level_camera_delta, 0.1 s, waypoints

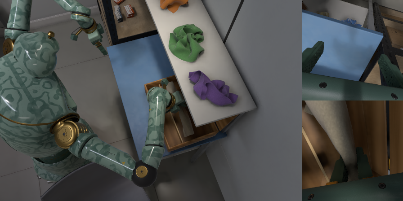R 139 1052 426, 54 83 17, 78 -56 29, 15. L -239 1008 733, 26 97 -2, -31 10 95, 100. Base. Camera 1144, 0 92 40, 100 0 0

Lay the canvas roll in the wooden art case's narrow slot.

R481504494500500502492 L500501500500499500500 B500500500
